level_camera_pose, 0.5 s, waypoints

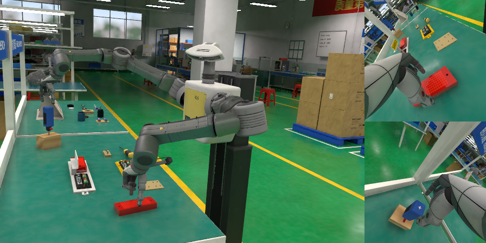R -708 307 1726, 0 100 0, -84 0 55, 45, tips 12 9 134, 16 93 135, 7 47 80, -11 43 71. L -135 522 1080, 0 100 0, 51 0 -86, 49, tips 11 -6 134, 16 -95 135, 7 -47 80, -11 -43 71. Base. Camera 568, 1 21 98, 100 -6 0
R323577682500600500416500555045t500500500i500500500m500500500r500500500 L466631520500600500551500414049t500500500i500500500m500500500r500500500 B500500500

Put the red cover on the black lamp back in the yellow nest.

R323577682500600500416500555044m500500499r500500499 L466637520500600500551500414042t500495500i500507500r500500499
